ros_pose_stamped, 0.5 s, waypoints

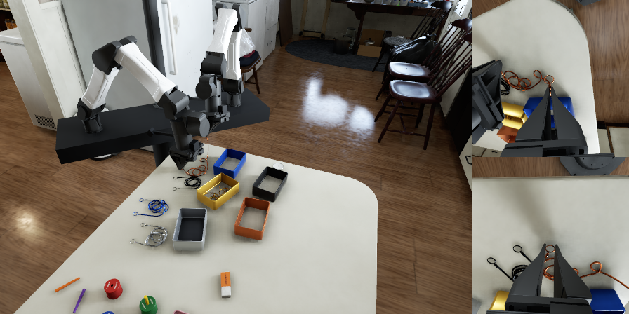R 367 -40 18, 10 9 -99, -62 78 1, 13. L 298 79 82, 30 -10 -95, -52 81 -25, 2. Camera 1220 -210 679, -74 33 -59, 40 92 2
right_pose: {position: {x: 0.3669, y: -0.0396, z: 0.0178}, orientation: {x: -0.329, y: 0.942, z: 0.025, w: 0.064}}
right_gripper: {position: 0.0132}
left_pose: {position: {x: 0.2978, y: 0.0789, z: 0.0819}, orientation: {x: -0.291, y: 0.943, z: -0.094, w: 0.130}}
left_gripper: {position: 0.0025}

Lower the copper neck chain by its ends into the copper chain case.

right_pose: {position: {x: 0.4165, y: -0.0240, z: 0.1938}, orientation: {x: -0.153, y: 0.942, z: 0.145, w: 0.261}}
right_gripper: {position: 0.0032}
left_pose: {position: {x: 0.3696, y: 0.0616, z: 0.2261}, orientation: {x: -0.177, y: 0.920, z: -0.228, w: 0.266}}
left_gripper: {position: 0.0000}
